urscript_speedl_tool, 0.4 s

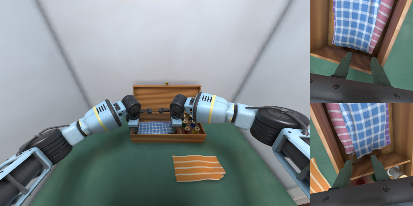R 113 506 417, 0 98 18, 0 -18 98, 42. L -109 504 411, 0 98 19, 0 19 -98, 42. Base. Head 0 38. Camera 608, 0 62 79, 100 0 0

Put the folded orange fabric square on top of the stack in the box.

speedl(in_tool([-0.011, -0.007, -0.040, -0.03, 0.00, 0.00]), a=5) # right
rq_move(173) # right
speedl(in_tool([0.011, 0.005, -0.041, 0.02, 0.00, 0.02]), a=5) # left
rq_move(174) # left
set_base([0.000, 0.000, 0.000])
set_head([0.00, 0.00])
